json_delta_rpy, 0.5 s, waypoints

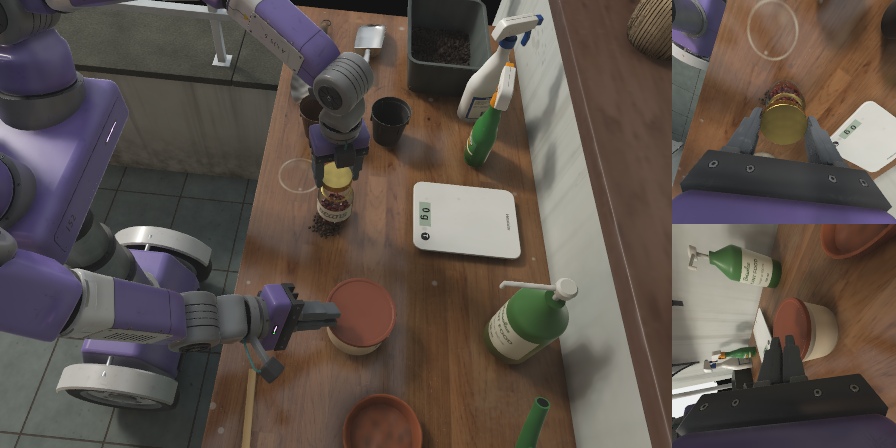R 612 -231 116, 83 31 -47, -26 -52 -82, 7. L 599 36 139, 0 0 -100, 93 36 0, 59. Camera 608 -512 862, 0 52 -85, 99 9 5

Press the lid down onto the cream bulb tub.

{"right": {"position": {"x": 19.1, "y": 8.9, "z": 2.2}, "rotation": {"roll": -18.5, "pitch": 6.9, "yaw": 5.2}, "grip": 0.00}, "left": {"position": {"x": 3.4, "y": 0.4, "z": -0.4}, "rotation": {"roll": 0.0, "pitch": -0.3, "yaw": 1.4}, "grip": 0.53}}
